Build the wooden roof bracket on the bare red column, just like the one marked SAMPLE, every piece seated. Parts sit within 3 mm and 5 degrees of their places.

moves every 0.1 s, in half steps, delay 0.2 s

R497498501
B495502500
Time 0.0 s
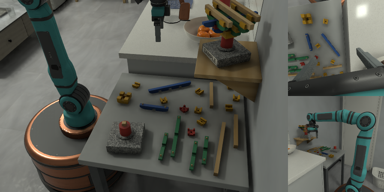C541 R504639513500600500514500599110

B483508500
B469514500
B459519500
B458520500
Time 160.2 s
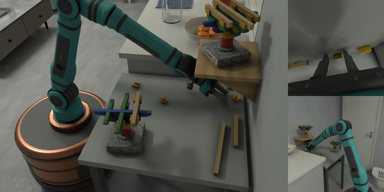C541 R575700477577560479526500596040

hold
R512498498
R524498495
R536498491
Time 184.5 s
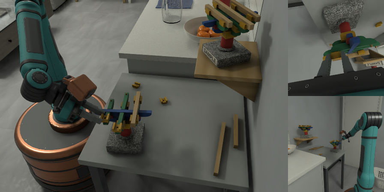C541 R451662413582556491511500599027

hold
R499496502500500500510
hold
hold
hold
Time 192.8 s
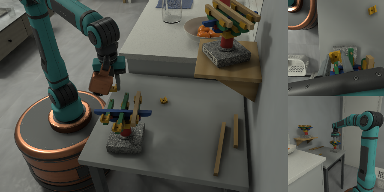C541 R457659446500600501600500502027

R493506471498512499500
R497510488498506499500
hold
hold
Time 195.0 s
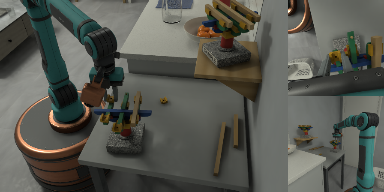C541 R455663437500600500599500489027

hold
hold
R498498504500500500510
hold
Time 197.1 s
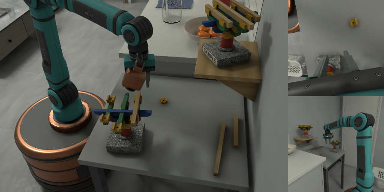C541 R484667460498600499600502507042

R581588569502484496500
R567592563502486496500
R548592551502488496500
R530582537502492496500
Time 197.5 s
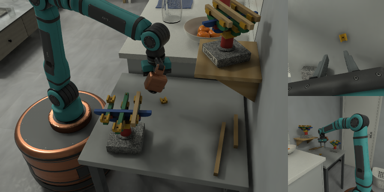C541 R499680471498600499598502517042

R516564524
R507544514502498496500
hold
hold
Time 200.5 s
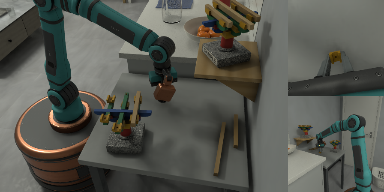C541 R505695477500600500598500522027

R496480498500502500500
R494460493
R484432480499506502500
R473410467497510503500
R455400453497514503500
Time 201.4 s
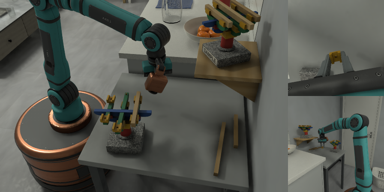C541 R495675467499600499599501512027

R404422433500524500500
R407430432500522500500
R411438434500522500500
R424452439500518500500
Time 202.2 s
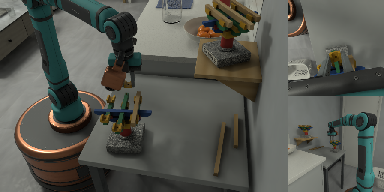C541 R470656448500600500600500491027

R496508498
hold
hold
hold
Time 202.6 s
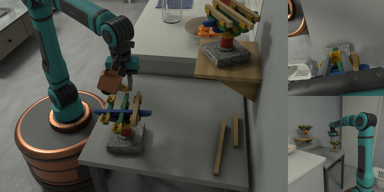C541 R469658446500600500599500489027

R497508503
R497518503
R497524503
R499520502
R499516502
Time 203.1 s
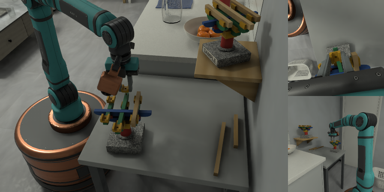C541 R469660446500600500599500489027

R499510502
R499508502
hold
hold
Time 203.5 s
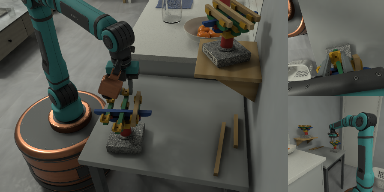C541 R469663446500600500599500489027

hold
hold
R497498503500500500510
hold
hold
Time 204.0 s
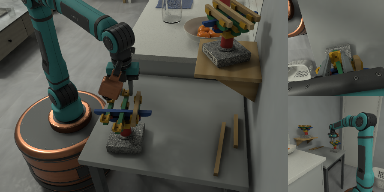C541 R469664446500600500599500489027

hold
R499488502
R500472500
R504458500
R510448496500502500500
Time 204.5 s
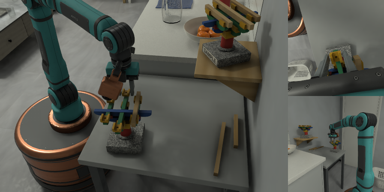C541 R469664446500600501599500489037

R528452486
R553458472500504500500
R583474459500506500495
R604490449503508499500
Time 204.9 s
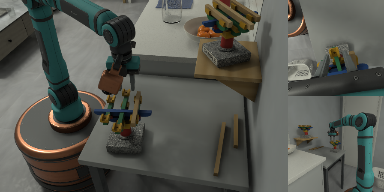C541 R471656444500600500599500488037

R617508443503508499500
R621524440503510499500
R621536440501510498496
R619544440501510498500
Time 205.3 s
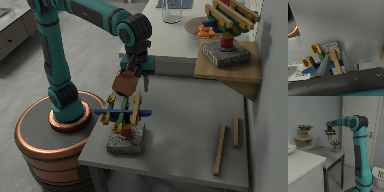C541 R485654437500600501599500485032

R619550440501508498500
R618554441503508499500
R616556441501508498500
R616558442501510498500
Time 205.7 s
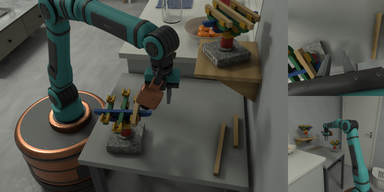C541 R505661427500600502598500479028

R614562446501510498500
R616566451500510500500
R616570458498508499500
R614576466496508500500
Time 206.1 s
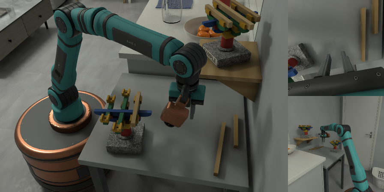C541 R526672415500600503596500474028

R604578475
R591576484496506500500
R569568492496504500500
R545556497
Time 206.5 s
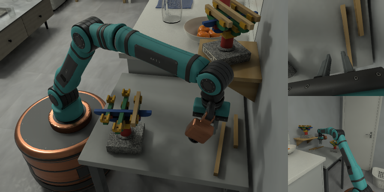C541 R545685409500600502595501470028

R522538500
R508520501
R501506503
hold
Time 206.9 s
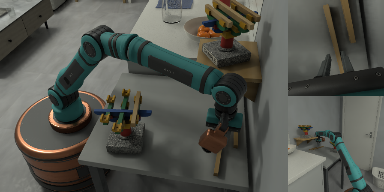C541 R552694408499600500595501468028

hold
hold
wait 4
R498510504
R499524502
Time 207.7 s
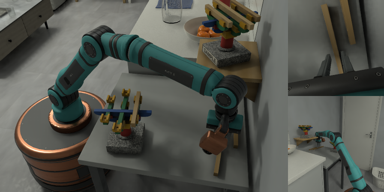C541 R552695408500600500595500468028

R499534502
R499532502
R497524501
R497516503
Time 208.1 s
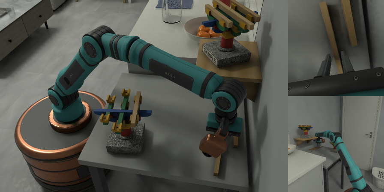C541 R552699408500600500595500468028

hold
hold
hold
R499496502498500499472
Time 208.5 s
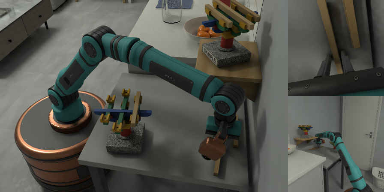C541 R552702409500600500595500468028

hold
hold
hold
R499494502
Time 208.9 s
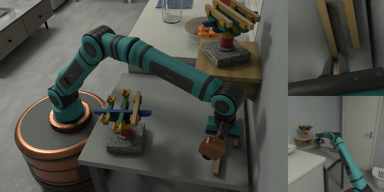C541 R552702409500600500595500468013

R499486502
R497472501
R497458501
R497450501
R499460502
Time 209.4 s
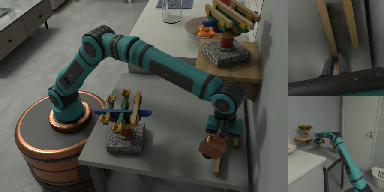C541 R552700408500600500595500468013

hold
hold
hold
hold
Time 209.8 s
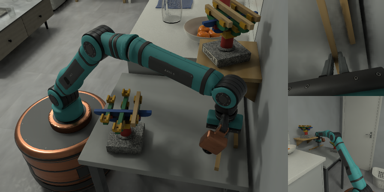C541 R552695408500600500595500468013

R488480503
R475464502
R448444504500498500500
R423434507500494500500
R402428511500492500500
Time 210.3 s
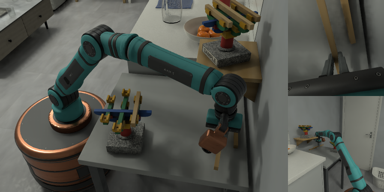C541 R551693409500600500595500468013

R390424514500492500500
R384424518500492500500
R380424521500492500500
R380424523500492500500
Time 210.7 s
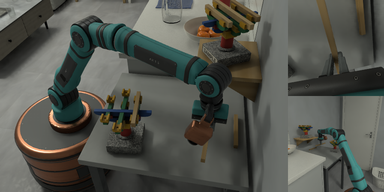C541 R538683410500600500596500472013

R379424525499490502500
R379426525499490502500
R379428525499490502500
R378430527499492502500
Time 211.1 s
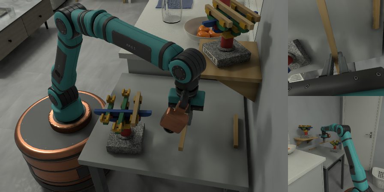C541 R516669414500600500597500477013

R376432526499492502500
R374436527500492500500
R372444526500490500500
R372456526500490500500
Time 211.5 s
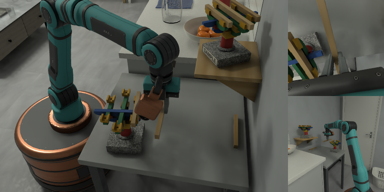C541 R499660417500600499598500481013

R374470525500492500500
R388486522500494500500
R410498518500496500500
R440510514
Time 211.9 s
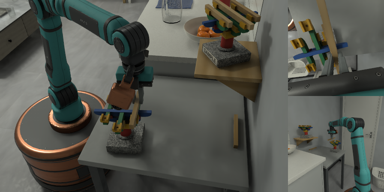C541 R479653421500600500599499486013

R464518509
R482516506499498502500
hold
hold
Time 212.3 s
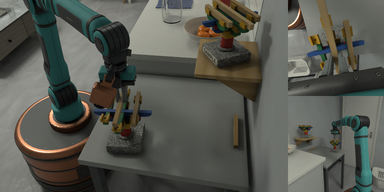C541 R467654424501600500599499488013

R499498502500500500500
hold
hold
hold
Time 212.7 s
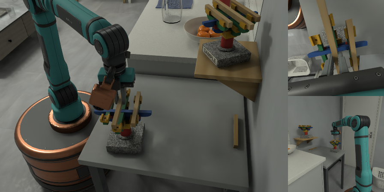C541 R466655424500600500599500489013

R497508501
R498518499
R498524499
R500524500
R499520502
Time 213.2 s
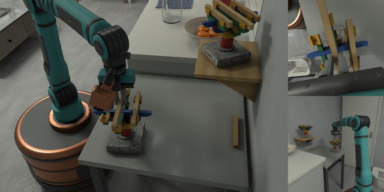C541 R466657423500600500599500489013

R498518504
R498512504
R497508503
hold
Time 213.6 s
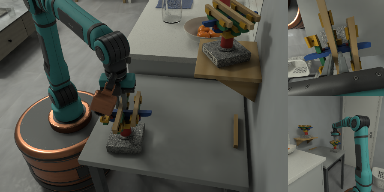C541 R466661423500600500599500489013

hold
hold
R499496502
hold
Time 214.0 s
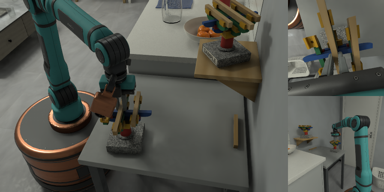C541 R466662423500600500599500489013

hold
R499498502500500500510
hold
hold
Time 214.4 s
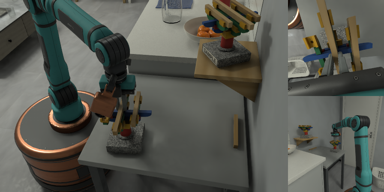C541 R466662423500600500599500489013

hold
R497496503
R497484503
R497468503
R506458502
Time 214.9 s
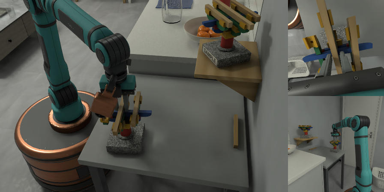C541 R466662423500600500599500489023

R517458501503502499505
R546464500504502500500
R575474497509502499509
R604486496512504498500
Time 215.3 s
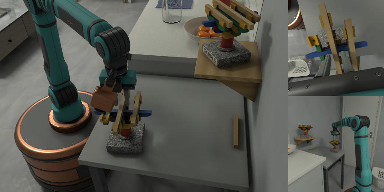C541 R468656423500600500599500488028

R620498494516504498510
R628512495516506498500
R630526496516506498508
R630540496517506496500
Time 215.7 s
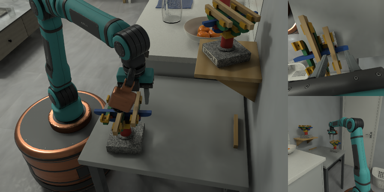C541 R487655422501600508599501486047

R627548497519506497500
R627554497519504495500
R625556497518504494500
R623558496518506494500
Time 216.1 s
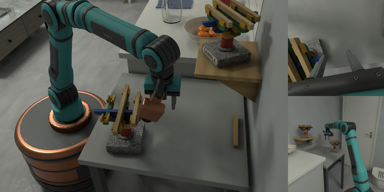C541 R508662421502598518599501483055

R623560498518506494500
R623562498517506496500
R623562498517506496500
R624562500517506496500
